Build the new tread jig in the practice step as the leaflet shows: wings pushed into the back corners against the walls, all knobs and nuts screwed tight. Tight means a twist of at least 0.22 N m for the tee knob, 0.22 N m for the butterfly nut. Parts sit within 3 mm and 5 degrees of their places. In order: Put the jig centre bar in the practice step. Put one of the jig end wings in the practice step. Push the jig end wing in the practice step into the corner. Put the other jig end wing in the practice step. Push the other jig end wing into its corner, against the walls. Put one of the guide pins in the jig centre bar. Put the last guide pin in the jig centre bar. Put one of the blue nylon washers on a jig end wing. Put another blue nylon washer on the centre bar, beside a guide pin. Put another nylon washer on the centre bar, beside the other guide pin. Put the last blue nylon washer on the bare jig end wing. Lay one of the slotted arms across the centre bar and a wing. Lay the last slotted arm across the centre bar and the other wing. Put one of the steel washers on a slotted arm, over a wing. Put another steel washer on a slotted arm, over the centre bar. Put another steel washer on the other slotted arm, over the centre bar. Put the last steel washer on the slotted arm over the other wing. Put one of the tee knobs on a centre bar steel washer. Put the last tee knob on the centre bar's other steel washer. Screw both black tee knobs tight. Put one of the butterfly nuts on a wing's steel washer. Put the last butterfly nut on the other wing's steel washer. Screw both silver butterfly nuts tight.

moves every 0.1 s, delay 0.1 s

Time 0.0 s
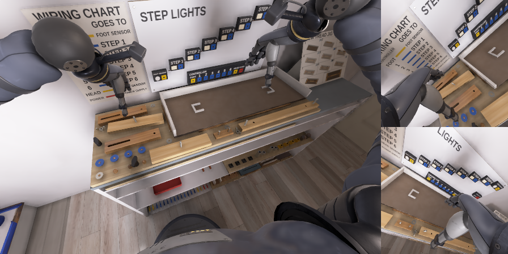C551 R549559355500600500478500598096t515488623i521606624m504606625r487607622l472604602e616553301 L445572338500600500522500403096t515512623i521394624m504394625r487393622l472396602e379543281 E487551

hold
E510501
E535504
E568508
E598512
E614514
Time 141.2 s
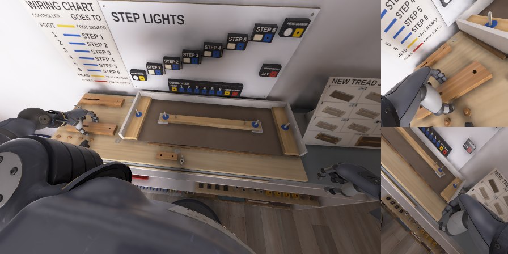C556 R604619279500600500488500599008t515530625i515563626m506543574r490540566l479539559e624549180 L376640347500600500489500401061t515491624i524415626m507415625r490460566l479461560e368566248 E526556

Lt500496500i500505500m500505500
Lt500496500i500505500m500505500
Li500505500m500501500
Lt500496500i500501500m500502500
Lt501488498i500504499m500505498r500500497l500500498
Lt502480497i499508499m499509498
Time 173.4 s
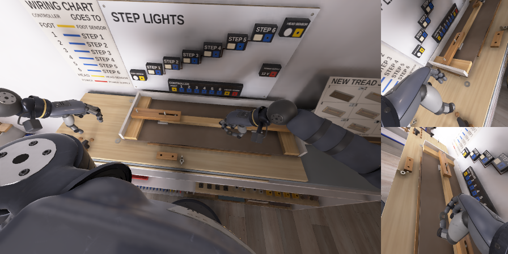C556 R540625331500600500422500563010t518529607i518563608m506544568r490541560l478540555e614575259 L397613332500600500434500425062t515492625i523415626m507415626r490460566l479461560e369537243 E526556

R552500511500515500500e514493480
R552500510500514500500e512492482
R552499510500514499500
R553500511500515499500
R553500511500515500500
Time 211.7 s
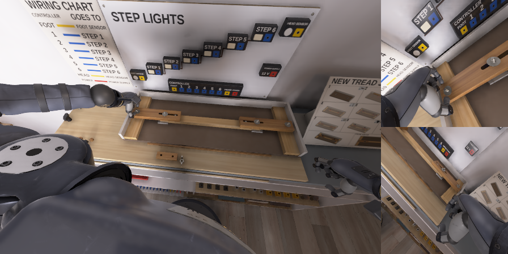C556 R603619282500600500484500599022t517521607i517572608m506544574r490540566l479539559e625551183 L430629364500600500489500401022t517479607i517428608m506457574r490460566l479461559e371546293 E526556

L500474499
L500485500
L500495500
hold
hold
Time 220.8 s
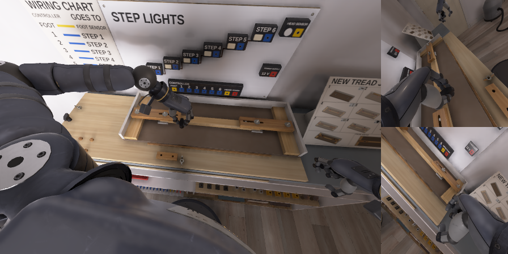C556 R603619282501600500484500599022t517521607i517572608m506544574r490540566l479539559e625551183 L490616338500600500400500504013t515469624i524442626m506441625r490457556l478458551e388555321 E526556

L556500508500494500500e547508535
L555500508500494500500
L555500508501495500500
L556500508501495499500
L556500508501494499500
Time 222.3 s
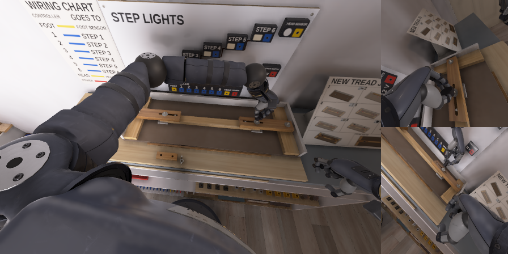C556 R603620282500600500484500599022t517521607i517572608m506544574r490540566l479539559e625552183 L571617348500600499403500477013t515469624i524442626m506441625r490457556l478458551e466562344 E526556

L502501501
hold
hold
L499502500501500499500e499498501
L499504500
L499504500
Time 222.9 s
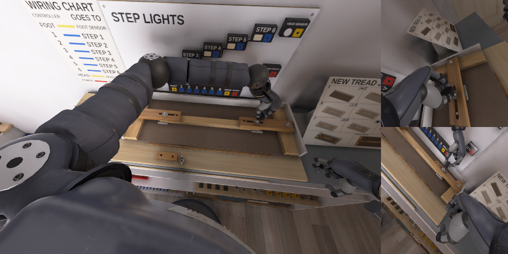C556 R603620282500600500484500599022t517521607i517572608m506544574r490540566l479539559e625552183 L573617348500600500403500476013t515469624i524442626m506441625r490457556l478458551e469562343 E526556

L500504500
L500505500
L500504500
hold
hold
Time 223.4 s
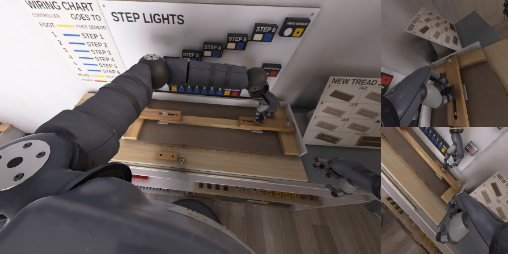C556 R603619282500600500484500599022t517521607i517572608m506544574r490540566l479539559e625551183 L572620348501600501403501476013t515469624i524442626m506441625r490457556l478458551e469563343 E526556

L500500500
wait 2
L499502500
L499503500
L500504500
L500503500t501488497i498507498m500505498
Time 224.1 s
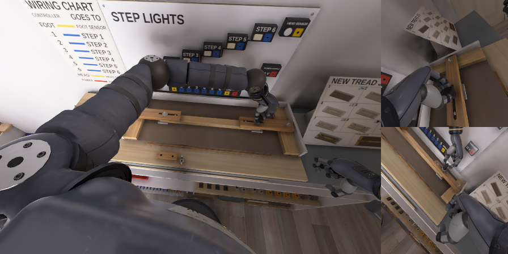C556 R603619282500600500484500599022t517521607i517572608m506544574r490540566l479539559e625551183 L572621349501600501403501476013t516469624i524442626m506441625r490457556l478458551e469564343 E526556

L500503500t500496499i499503499m500502499
Lt500501500i500499500m500499500
Lt500502500i500498500m500497500
Lt500503500i500496500m500496500
Lt500504500i500496500m500495500
Lt500509500i500488499m500490500r500502504l500501504
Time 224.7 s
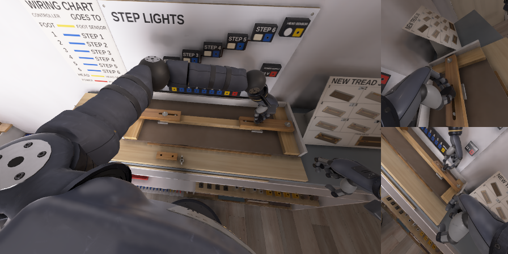C556 R603619282500600500484500599022t517521607i517572608m506544574r490540566l479539559e625551183 L573622349501600501403501476018t515472625i524439626m506439625r490457556l478458551e469564343 E526556

Lt500505500r500501504l500501503
Li500493500r500502507l501502506
Ll500500503
Lr500500504l500500503
Lr500500502l500500502
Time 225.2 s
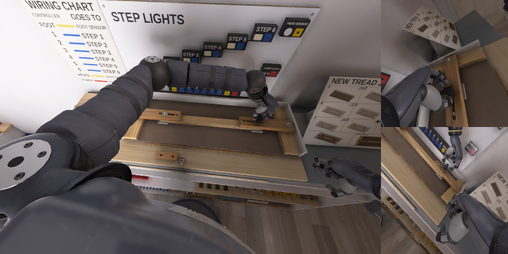C556 R603619282500600500484500599022t517521607i517572608m506544574r490540566l479539559e625551183 L573622349501600501403501476035t515478625i524428626m506429625r490459562l478460556e469564343 E526556

Lr500500502
hold
Lr500500502l501500501
L499498500
L498490500500499500500
L494481501500498500500l500501501
L481477503500493500500
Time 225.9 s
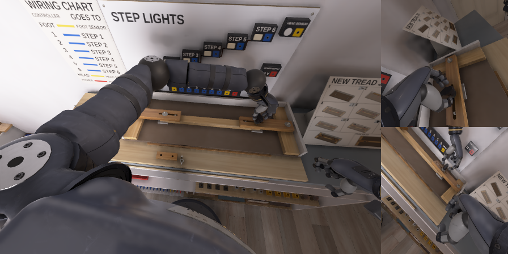C556 R603619282500600500484500599022t517521607i517572608m506544574r490540566l479539559e625551183 L572620348501600501403501476035t515478625i524429626m506429625r490459566l479460559e468563343 E526556

L466479506499487500500
L457484508500483500500e461488507
L453489509500482500500e460490505
L452493508500481500500e458492503
L452495507499481501500
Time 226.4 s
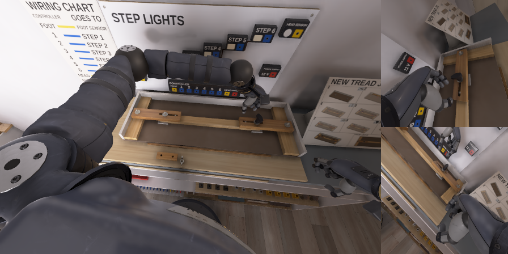C556 R603620282500600500484500599022t517521607i517572608m506544574r490540566l479539559e625552183 L555611352501600501411502453035t515478625i524429626m506429625r490459566l479461560e452558346 E526556

L452496507499482501500
L452497507500482501500
L451498507500481501500
L451499507500481501500
L452500507499481501500e465496491
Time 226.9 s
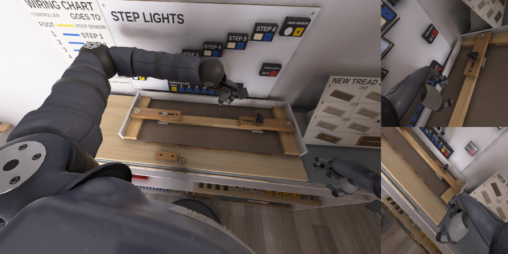C556 R603619282500600500484500599022t517521607i517572608m506544574r490540566l479539559e625551183 L529608355501600501433501426035t515478625i524429626m506429625r490459566l479461560e431556345 E526556

L453500506499481501500
L452500506500481501500
L452501506500482500500
L452500506500482500500
L451500505499481501500e469495483
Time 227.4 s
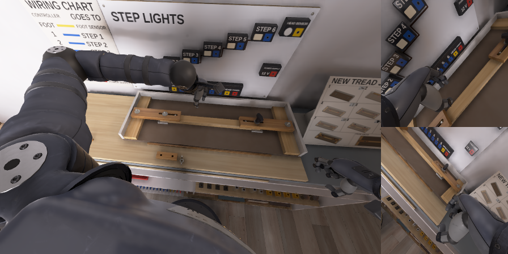C556 R603619282500600500484500599022t517521607i517572608m506544574r490540566l479539559e625551183 L503608359501600501463501407035t515478625i524429626m506429625r490459566l479461560e411556338 E526556

L452500505499481501500
L452500505500482501500
L452501505500482501500
L452500504500481500500
L452500504500481500500
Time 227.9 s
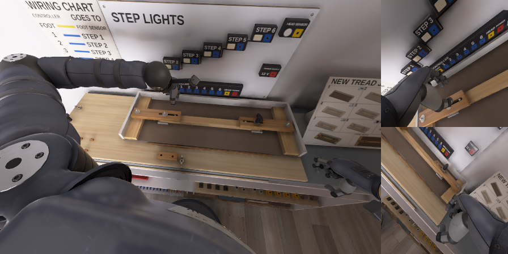C556 R603620282500600500484500599022t517521607i517572608m506544574r490540566l479539559e625552183 L476609362500600501497501400035t515478625i524429626m506429625r490459566l479461560e394555327 E526556

L452500504500481501500
L452500504500482501500
L452500503500482500500
L452500503500481500500
L451500503499481501500
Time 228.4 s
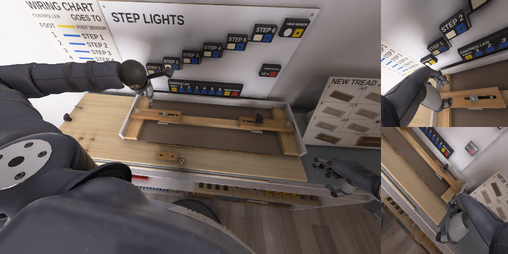C556 R603620282500600500484500599022t517521607i517572608m506544574r490540566l479539559e625552183 L450609363500600501531501405035t515478625i524429626m506429625r490459566l479461560e381553313 E526556

L451500503499481501500
L452500502500481500500
L452500501500482500500
L452500501500482500500e489498478
L452499501500481501500e491499480
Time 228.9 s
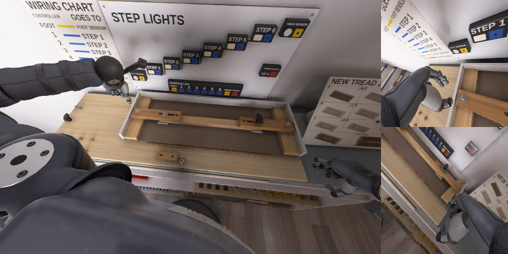C556 R603620282500600500484500599022t517521607i517572608m506544574r490540566l479539559e625552183 L424609365500600500562500422035t515478625i524429626m506429625r490459566l479461560e373549299 E526556

L451500501500481501500e492500482
L452500501500481500500
L452501500500481500500
L451501499500482500500
L451502499500482501500
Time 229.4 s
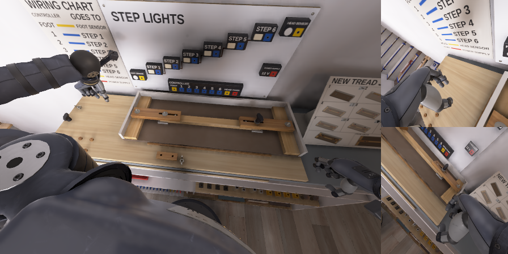C556 R603619282500600500484500599022t517521607i517572608m506544574r490540566l479539559e625551183 L398608365500600500586500449035t515478625i524429626m506429625r490459566l479461560e369548289 E526556

L452503499500481501500
L452504499500481500500
L452505498500482500500e498502495
L452507497500481500500
L452510496500481501500
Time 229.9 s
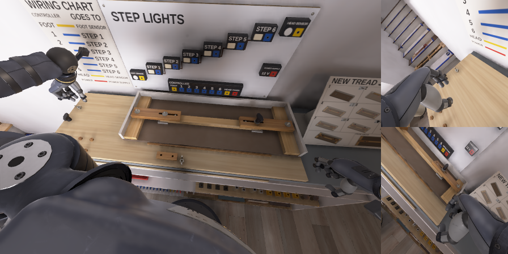C556 R603619282500600500484500599022t517521607i517572608m506544574r490540566l479539559e625551183 L371610364500600500598500481035t515478625i524429626m506429625r490459566l479461560e368548284 E526556

L452513496500482501500
L454519496500482500500
L458524496500483500500
L468526497500488501500
L480525498500492501500
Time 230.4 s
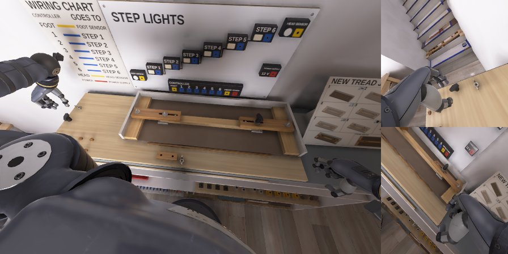C556 R603620282500600500484500599022t517521607i517572608m506544574r490540566l479539559e625552183 L346619362501600500599499515035t515478625i524429626m506429625r490459566l479461560e369548288 E526556

L491522498
L497517499
L500509499
hold
L500500500
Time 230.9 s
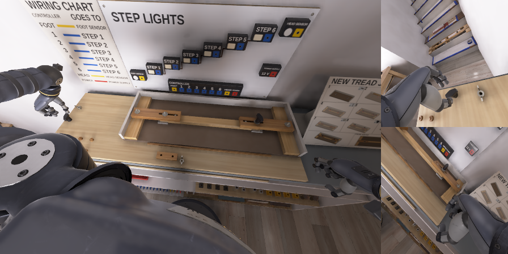C556 R603620282500600500484500599022t517521607i517572608m506544574r490540566l479539559e625552183 L341630361500600500598500522035t515478625i524429626m506429625r490459566l479461560e370549292 E526556

hold
L500500500500499500500
L501504499500498500500
L501509499500498500500
L501513499
L500514500
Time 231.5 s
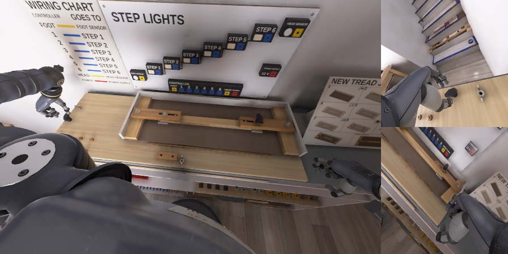C556 R603619282500600500484500599022t517521607i517572608m506544574r490540566l479539559e625552183 L341632361500600500597500524035t515478625i524429626m506429625r490459566l479461560e370549294 E526556

L500511500
L500507500t500495500i499506500m500504500
L500504500t500494500i499507500m500505500
Lt500494500i500507500m500505500
Lt500495500i500507500m500505500
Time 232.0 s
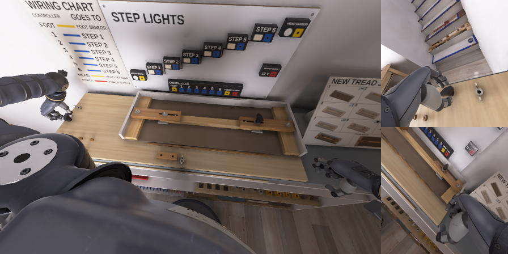C556 R603619282500600500484500599022t517521607i517572608m506544574r490540566l479539559e625552183 L341637361500600500597500524028t515475625i524433626m506431625r490459566l479461560e371550296 E526556

Lt500495500i500507500m500505500
Lt500495500i500507500m500505500
Lt500495500i500508499m500505500
Lt500500499i500502499m500505500
Lt500500499m500503500
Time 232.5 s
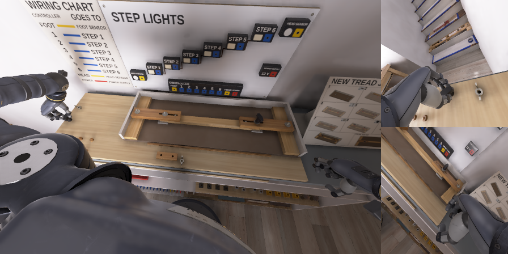C556 R603619282500600500484500599022t517521607i517572608m506544574r490540566l479539559e625552183 L341637361500600500597500524015t515470625i524441627m506439626r490459566l479461560e371550296 E526556

L500501500t501491497i499506498m500502498r500500499l500500499
Lt501484496i499508498m500503498r500500497l501500498
Lt502480495i498510497m500505497l501500497
Lt502482495r500500497
L500499500m500507497r500500497l501500497
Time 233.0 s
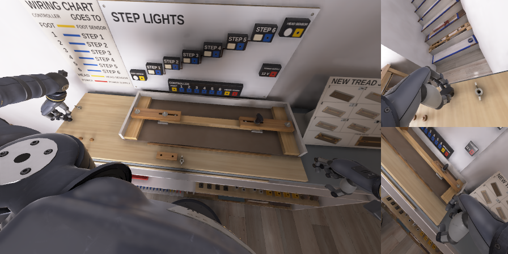C556 R603620282500600500484500599022t517521607i517572608m506544574r490540566l479539559e625552183 L341637361500600500597500524013t514469624i525442626m506440625r490459564l479461558e371550296 E526556

L500493500r500500497
L502485500t503484495r500500497l501500498
L507478499500502500500m499507497r500500497l500500498
L515474499500505500500e493498484
L528473500500509500500r500499497l500499498e494499482
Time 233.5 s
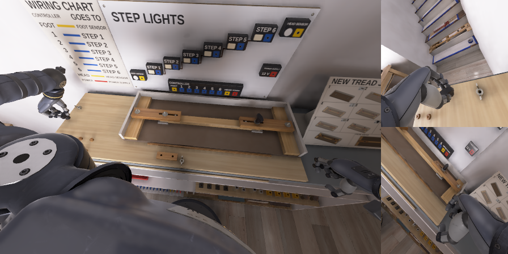C556 R603619282500600500484500599022t517521607i517572608m506544574r490540566l479539559e625552183 L342631361500600500597500523013t514468624i524442626m507439625r491460560l480461554e370549293 E526556

L541475500500513500500
L548480500500515500500
L551486500500516500500i498510497r499499498l500499499
L552490500500517500500
L552493499500517499500
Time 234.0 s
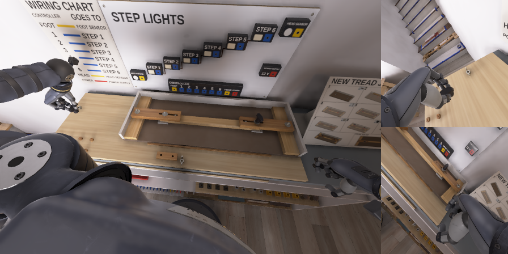C556 R603619282500600500484500599022t517521607i517572608m506544574r490540566l479539559e625552183 L363619361500600500600500499013t514468624i524442626m506439625r490459557l479460552e368548286 E526556

L552495499500517499500r500499499l500499499
L552496500500517500500
L553497500500517500500
L553498500499517499500
L553499500499517499500
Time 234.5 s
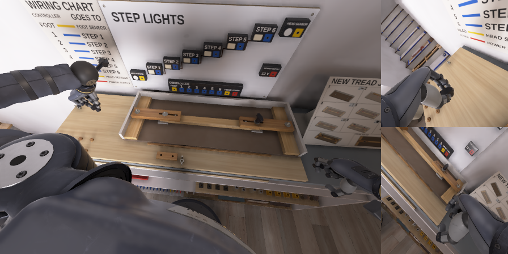C556 R603619282500600500484500599022t517521607i517572608m506544574r490540566l479539559e625552183 L392616361499600501595501468013t514468624i525442626m506439625r490458556l478459551e369548290 E526556

L553500500500517500500
L553500499500517500500
L553500500500517499500
L553500500500517499500
L553500500500518500500
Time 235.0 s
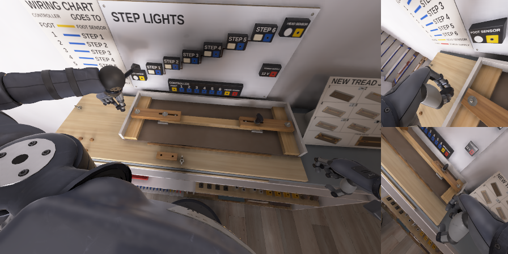C556 R603619282500600500484500599022t517521607i517572608m506544574r490540566l479539559e625552183 L421616361500600500580500440013t514468624i525442626m506439625r490458556l478459551e374551302 E526556

L553500499499518500500e521506533
L552500499500517500500e524504532
L551499500500516500500t504484495
L549500500500516499500
L541500500500513499500
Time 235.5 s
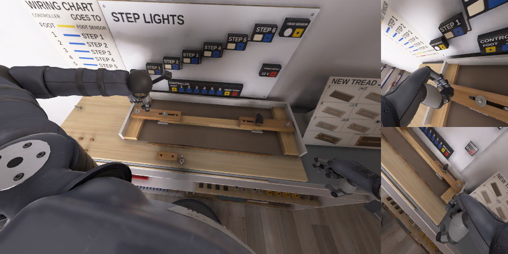C556 R603620282500600500484500599022t517521607i517572608m506544574r490540566l479539559e625552183 L449616360499600500556501417013t515468624i525442626m506439625r490458556l478459551e386554319 E526556

L532500500500510500500
L522501500500507500500
L514502499500505499500
L506502499
hold
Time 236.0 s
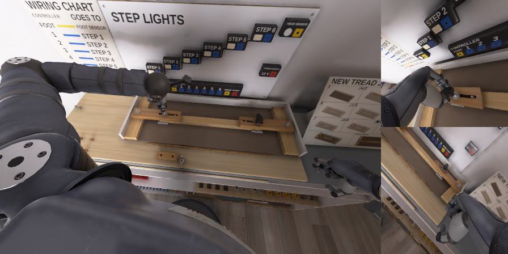C556 R603620282500600500484500599022t517521607i517572608m506544574r490540566l479539559e625552183 L465617360500600500541500409013t515468625i525442626m506440625r490458556l478459551e395557328 E526556

hold
hold
L500502499501500500500
L500504499502500499500i497511496
L500504499
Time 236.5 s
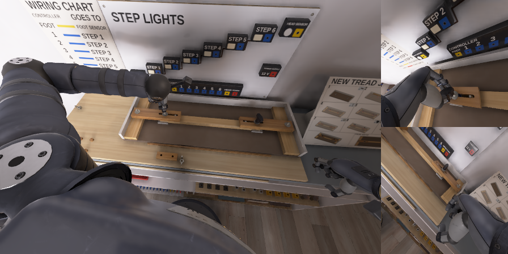C556 R603620282500600500484500599022t517521607i517572608m506544574r490540566l479539559e625552183 L465618360500600501541501409013t515469625i525442626m506440625r490458556l478459551e396557328 E526556

L500503499
L500504500
L500504500
L500503500
hold
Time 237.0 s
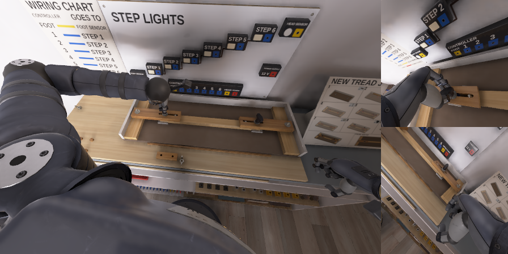C556 R603620282500600500484500599022t517521607i517572608m506544574r490540566l479539559e625552183 L465620360501600502541501409013t515469625i524442626m506440625r490458556l478459551e396558328 E526556

hold
hold
L500501500
L500502500
L500503500
L500503500
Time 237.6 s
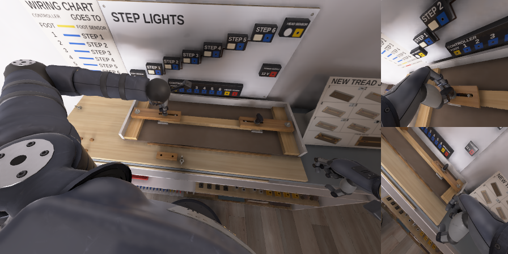C556 R603620282500600500484500599022t517521607i517572608m506544574r490540566l479539559e625552183 L465621360501600502541501409013t515469625i524442626m506440625r490458556l478459551e396558328 E526556

L500502500
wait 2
Rt500500501i500501502m500500501
Rt501495508i500508510m499501511
Rt501484516i501521517m498509532
Rt501473516i505528514m499538547
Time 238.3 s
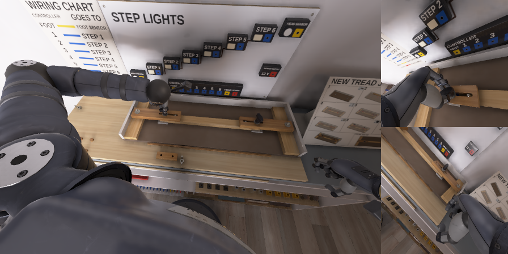C556 R603620282500600500484500599024t517520609i516575611m506543577r490540566l479539559e625552183 L465621360501600502541501409013t515469625i524442626m506440625r490458556l478459551e396558328 E526556

Rt498472508i505522506m501560538
Rt499483501i506509501m502547519
Rt498492498i504505499m502528502
Rm500511499 Lt502484495
Rm500507500
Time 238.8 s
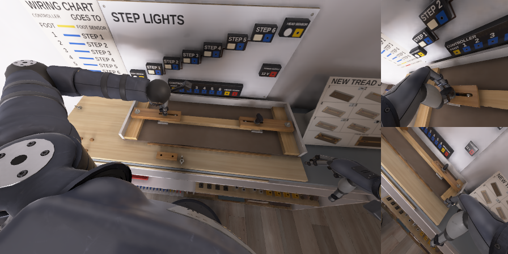C556 R603620282500600500484500599096t516490623i523604625m506599625r490540566l479539559e625552183 L465621360501600502541501409013t515469625i524442626m506440625r490458556l478459551e396558328 E526556

hold
hold
hold
R497494507500496500500t500504501i500498501m500498500
R493489514500491500500t500515502i500490501m500490500
R491490520500486500500t500517501i500488501m500488500
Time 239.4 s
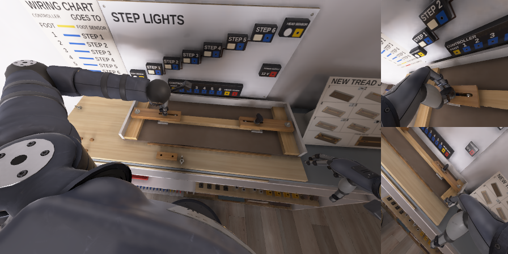C556 R602619283500600500482500598096t515489623i524606624m506606625r490540566l479539559e625552184 L465621360501600502541501409013t515469625i524442626m506440625r490458556l478459551e396558328 E526556

R489493524500483500500t500514501i500487500m500488500
R488495526500482501500t500511500i500489500m500488500
R488496526500483501500t500514500i500488500m500488500
R489497526500483500500t500513500i500488500m500488500
R488497526500482499500t500511500i500488500m500488500
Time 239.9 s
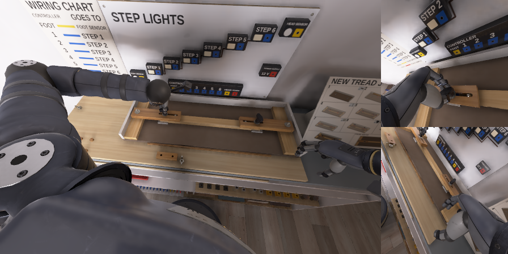C556 R596615296500600500454500589062t515510625i524586626m506587625r490540566l479539559e629558199 L465621360501600502541501409013t515469625i524442626m506440625r490458556l478459551e396558328 E526556

R488498526500482500500t500508500i500488500m500488500
R488498525500483500500t500502500i500495500m500495500e501506536
R488498525500483500500t500503500i500495500m500495500
R488498526500482500500t500502499m500498499
R488499526500482500500t500506498i499496499m500496499r500500497l500500498
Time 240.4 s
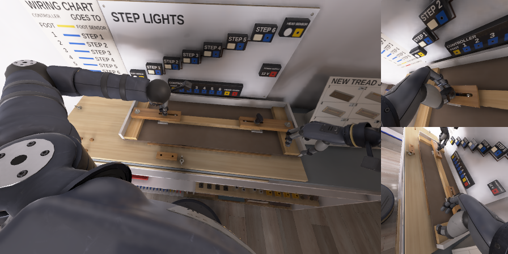C556 R590614309500600500427500569037t515522625i524572625m506574625r490540566l479539559e630563219 L465621360501600502541501409013t515469625i524442626m506440625r490458556l478459551e396558328 E526556

R488499526500483500500t500501500i500499500m500499500r500501500l500500501
R488499525501483500500t500504500i500498500m500498500r500500499l500500499
R488499525501482500500t500498500i500500501m500500501r500500501l500500501
R488499526500482500500t500498500i500501500r500500501
R488499526500483500500
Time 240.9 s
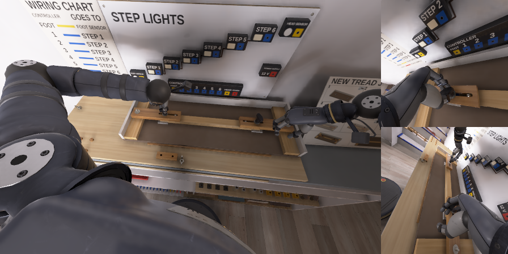C556 R584613323500600500409500541029t515526624i524569625m506570625r490540565l479539559e626567240 L465621360501600502541501409013t515469625i524442626m506440625r490458556l478459551e396558328 E526556

R488500526500483499500
R488500526500482499500
R488500525500482500500e476495540
R488499525500483500500
R489499525500483500500
